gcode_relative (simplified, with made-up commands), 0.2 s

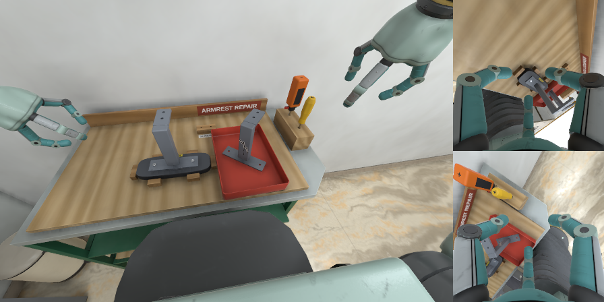R 390 -358 1145, 29 -12 -95, -96 -6 -29, 75, tips 0 -46 147, 40 22 147, -39 22 146. L 480 343 1027, 20 -43 -88, 96 -10 27, 62, tips 0 39 141, 33 -20 141, -34 -20 141. Base. Head -8 48. Camera 102 -11 1316, 66 -10 -75, -15 -99 0

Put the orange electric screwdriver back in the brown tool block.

M2
